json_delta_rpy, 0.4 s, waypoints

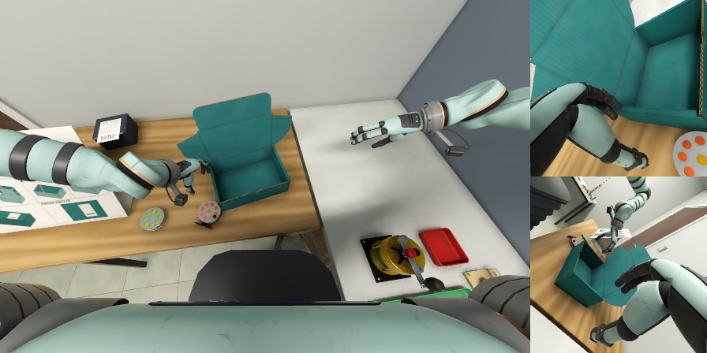R 435 -268 220, 19 38 -91, -7 93 37, 61, tips 13 2 104, 18 76 105, 3 76 105. L 378 194 116, 0 0 -100, -93 38 0, 62, tips 12 0 105, 18 -78 105, 4 -70 105. Base. Head 0 53. Camera 126 -2 581, 50 0 -87, 0 -100 0

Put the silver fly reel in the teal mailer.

{"right": {"position": {"x": -0.1, "y": 1.2, "z": 0.4}, "rotation": {"roll": -0.1, "pitch": 0.0, "yaw": 0.0}, "thumb": {"thumb_x": 0.4, "thumb_y": 0.2, "thumb_z": -0.5}, "index": {"index_x": 0.0, "index_y": 0.2, "index_z": 0.0}, "middle": {"middle_x": 0.0, "middle_y": -0.3, "middle_z": -0.2}}, "left": {"position": {"x": 0.1, "y": 1.4, "z": -0.5}, "rotation": {"roll": -0.1, "pitch": 0.0, "yaw": 0.0}, "grip": 0.59, "thumb": {"thumb_x": 0.2, "thumb_y": -8.0, "thumb_z": -0.4}, "index": {"index_x": -0.1, "index_y": 7.2, "index_z": 0.1}, "middle": {"middle_x": 0.0, "middle_y": 7.7, "middle_z": 0.1}}, "base": {"forward": -0.1, "left": 0.0, "turn_left": 0.0}}
